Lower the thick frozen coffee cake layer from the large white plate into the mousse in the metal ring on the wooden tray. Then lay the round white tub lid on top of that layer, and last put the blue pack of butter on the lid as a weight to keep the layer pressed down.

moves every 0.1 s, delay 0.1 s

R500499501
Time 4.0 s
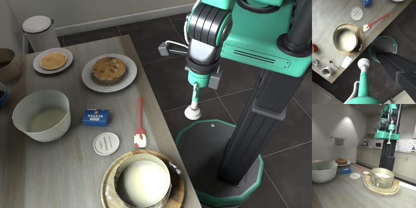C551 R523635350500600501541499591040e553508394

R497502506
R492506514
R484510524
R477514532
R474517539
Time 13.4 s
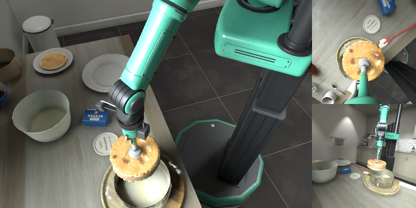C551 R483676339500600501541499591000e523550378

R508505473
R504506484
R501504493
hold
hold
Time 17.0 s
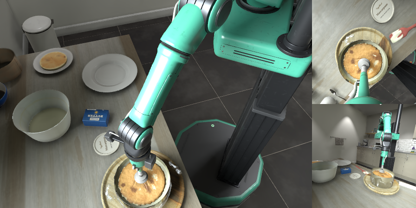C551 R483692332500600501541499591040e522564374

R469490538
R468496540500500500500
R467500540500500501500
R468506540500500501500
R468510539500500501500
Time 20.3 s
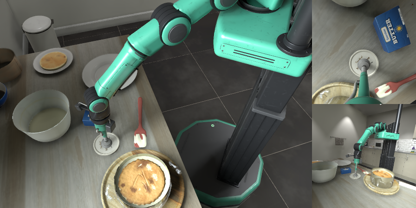C551 R449718373497600499541502591000e509599399

R500497501
R500490501
R502478498
R506467493
R510466490
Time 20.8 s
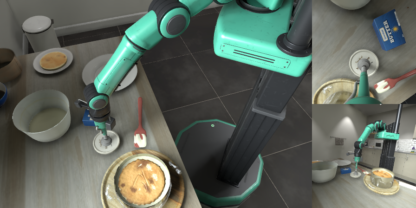C551 R450710372496600499541503591000e507587397

R511472490
R508483493
R503492497
hold
hold
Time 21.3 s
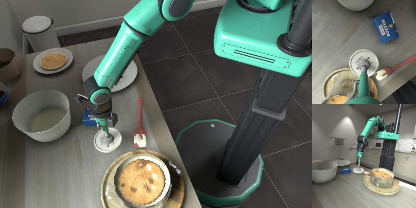C551 R454701368497600499541502591000e507577394

hold
hold
R499500501
hold
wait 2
R505492496500496500500
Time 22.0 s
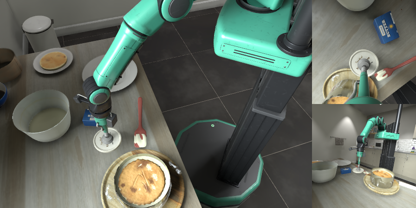C551 R453702369497600499541502591000e507577394

R509483491500492500500
R514474483500492500500
R520468477500493500500
R525465473500492499500
R527466470500491499500
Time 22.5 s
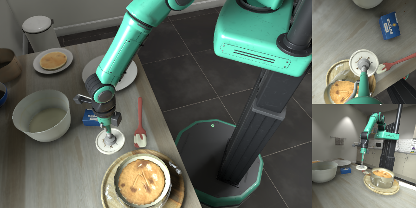C551 R459691361496600499530502595000e510566390

R528469469500491499500
R530472467500491499500
R531478464500490499500
R532487463500489500500
R530504465500490500500
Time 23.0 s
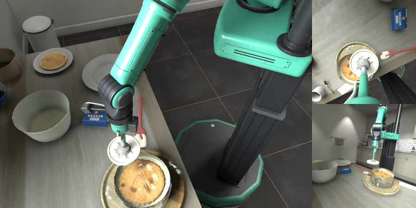C551 R474676342497600498513502599000e521551381

R527521469500491500500
R518535479499494499500
R509540489499497500500
R504535497
R500525500
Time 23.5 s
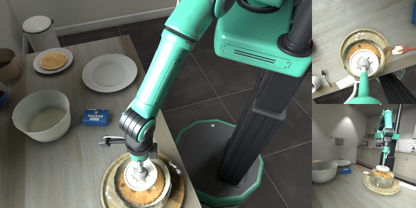C551 R487690328498600499499501600000e526566371

R499516501
R500512502499500500530
R500507501
hold
hold
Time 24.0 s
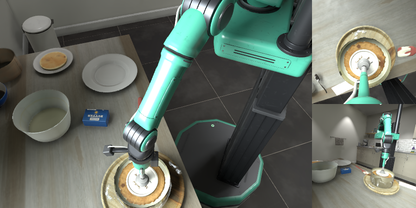C551 R486697328498600498499502600040e525571371

hold
hold
hold
hold
R500500501
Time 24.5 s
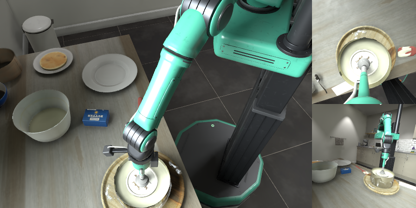C551 R486698328498600498499502600040e526571371

hold
hold
hold
R500490503500501500500
R497481507500502500500
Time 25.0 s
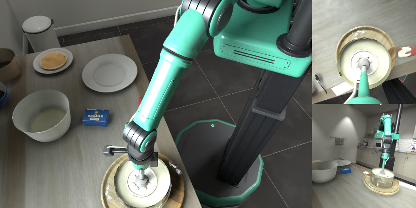C551 R486697328498600498499502600040e525570371

R488478518500504500500
R480481531500506500500
R474486538500506500500
R472492541500506500500
R472497543501507500500
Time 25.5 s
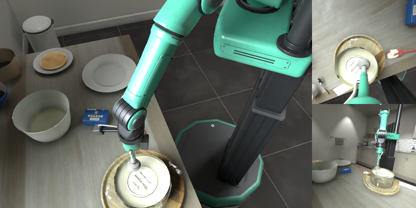C551 R478688339497600498507502600040e521561377

R471499542501507501500
R471501542500506501500
R471503542500506501500
R472505543501507501500
R472505542501507501500
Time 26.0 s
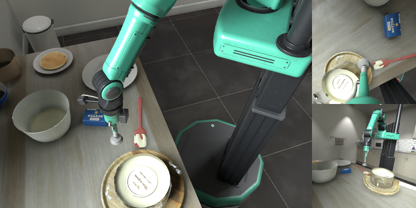C551 R462689363496600498519502598040e511560391

R471506542500507501500
R471507542500506501500
R473508542500506500500
R473509541500507501500e486519522
R474511539501507501500
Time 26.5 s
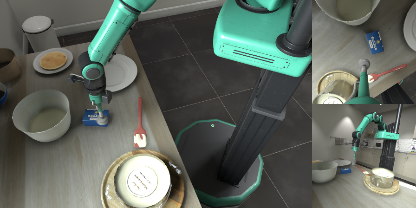C551 R446693386496600499532502595040e504568404

R477512535501505501500
R483511526500504501500
R490509516500503501500
R496505507
R500501502
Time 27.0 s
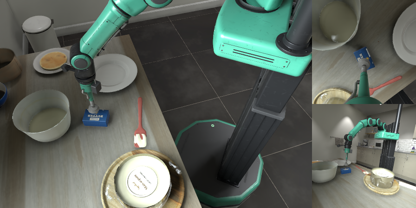C551 R435699403496600499541502591040e500580414

hold
hold
hold
hold
R502498500
hold
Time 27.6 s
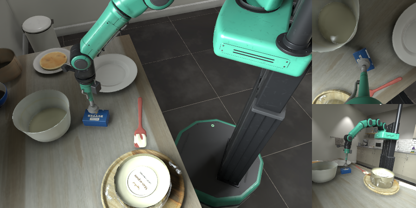C551 R435700403495600500541502591040e500581414

hold
hold
R503510500
R504520499
R504522499
R501517499500500501460
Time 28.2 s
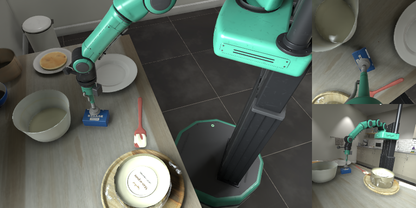C551 R436706402495600500541502591040e501588414

R501511500
R501505500
hold
hold
hold
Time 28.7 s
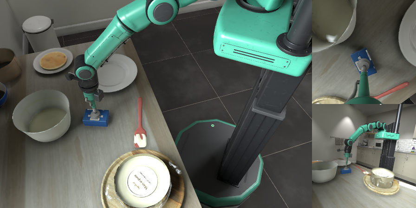C551 R436710402495600500541502591000e502593414

hold
R496495501
R498489501
R500480497
R505474492
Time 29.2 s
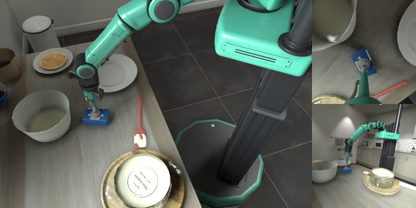C551 R436708402495600500541502591000e501590414

R509471485
R514474480
R513480482
R509488487
R504495494
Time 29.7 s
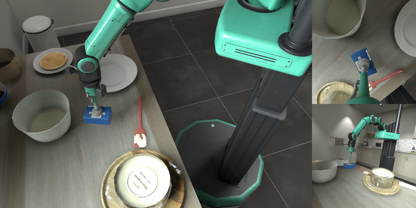C551 R442694394494600500541502591000e501571408

hold
hold
hold
hold
hold
R497501500
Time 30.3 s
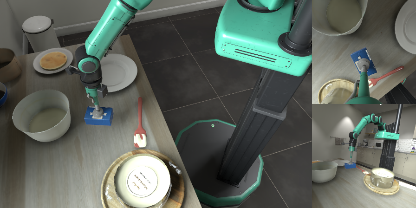C551 R443693392495600500541502591000e502569407

hold
hold
hold
R500499499500499500500
R504495493500494500500
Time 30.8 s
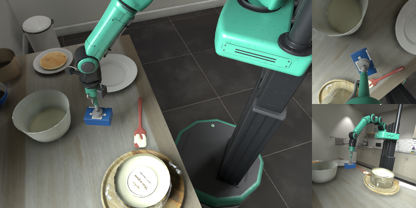C551 R443693392495600500541502591000e502570407

R510489485500488500500
R517483474500488500500
R524480465500489500500
R528480460500490500500
R529481458500489499500
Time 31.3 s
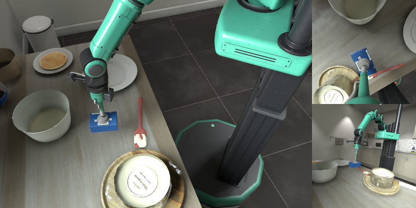C551 R452686379494600499522502598000e505561401

R529483457500489499500
R529485457499489500500
R530488457499488499500
R530490457500488499500
R530492456500489500500
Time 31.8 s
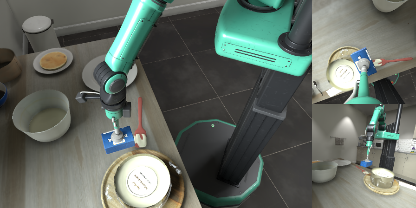C551 R468677355495600498500502600000e515551388

R531495455499489500500
R530502456499488500500
R528509458500489500500
R521519469500492499500
R512525481499495500500
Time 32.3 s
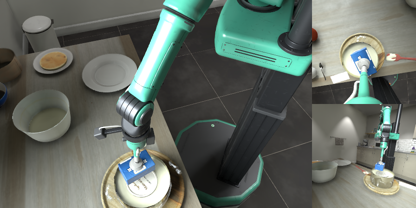C551 R485680330496600498478501598000e526556373

R504523492
R500517498
R499512500
R499511500500500500530
R499508500
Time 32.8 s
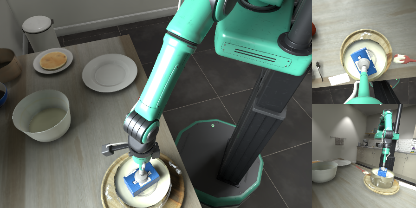C551 R486689327496600497477502597000e526563371

R499505501
R499502501
hold
hold
hold
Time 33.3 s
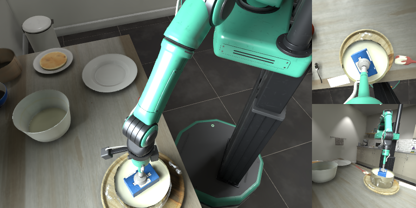C551 R486691327496600497476502597040e526564371

hold
hold
R501499501
R502499502
hold
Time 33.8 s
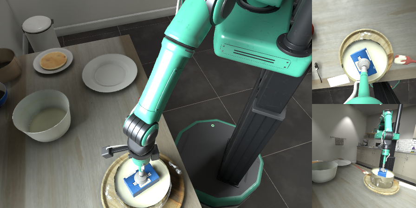C551 R486691327496600497476502597040e526564371

hold
hold
R501491501
R502481502
R504468503
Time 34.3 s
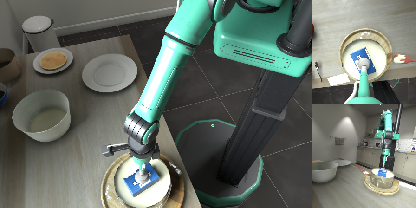C551 R487689328496600497476502597040e526563371

R507460507
R510456510
R513458513
R511466511
R509478509
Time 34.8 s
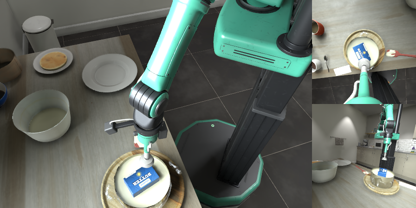C551 R491667332495600496476502597040e531542375

R505490505
hold
hold
R500499501
hold
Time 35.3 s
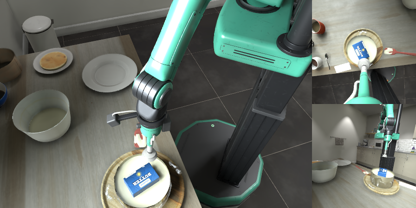C551 R493664333496600497476502597040e533537377

hold
R500499501
R500498501
hold
hold
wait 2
